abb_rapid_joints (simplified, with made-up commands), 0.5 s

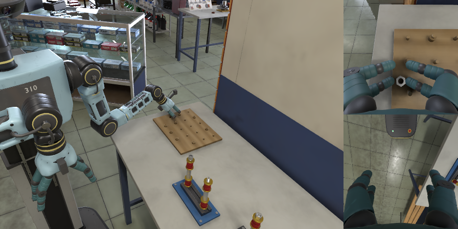R joints 100 19 -83 99 101 -98 -9, 411 -8 292, 0 0 -100, 0 100 0, 112, tips 19 -66 131, 19 66 131, -19 66 131, -19 -66 131. L joints -3 4 96 101 15 -67 70, 59 718 21, 15 61 -78, 97 -24 0, 16, tips 19 16 109, 19 -17 109, -19 -20 110, -19 17 109. Torso joints 788. Base. Camera 883 -94 802, -60 57 -57, 67 74 3
T_ROB_R: MoveAbsJ [99.5,19.4,-83.2,98.6,100.5,-98.4,-9.5], v10, fine, tool0;
T_ROB_R: g_MoveTo 111.7;
T_ROB_R: Set_thumb [18.6,-65.8,131.2];
T_ROB_R: Set_index [18.6,65.7,131.2];
T_ROB_R: Set_middle [-18.6,65.7,131.2];
T_ROB_R: Set_ring [-18.6,-65.7,131.2];
T_ROB_L: MoveAbsJ [-2.9,3.6,95.7,100.5,15.2,-67.3,70.3], v10, fine, tool0;
T_ROB_L: g_MoveTo 16.3;
T_ROB_L: Set_thumb [18.6,16.0,108.8];
T_ROB_L: Set_index [18.6,-16.6,108.8];
T_ROB_L: Set_middle [-18.6,-19.7,109.6];
T_ROB_L: Set_ring [-18.6,16.9,108.9];
Set_torso [787.7];
Set_base [0.0,0.0,0.0];

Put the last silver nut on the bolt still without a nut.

T_ROB_R: MoveAbsJ [99.5,19.5,-83.2,98.7,100.5,-98.4,-9.4], v10, fine, tool0;
T_ROB_L: MoveAbsJ [-2.8,3.5,95.7,100.5,15.2,-67.2,70.3], v10, fine, tool0;
T_ROB_L: g_MoveTo 0.0;
T_ROB_L: Set_thumb [18.6,7.9,102.7];
T_ROB_L: Set_index [18.6,-3.7,100.8];
T_ROB_L: Set_middle [-18.6,-3.5,99.1];
T_ROB_L: Set_ring [-18.6,3.9,100.0];
Set_base [0.1,0.0,0.0];
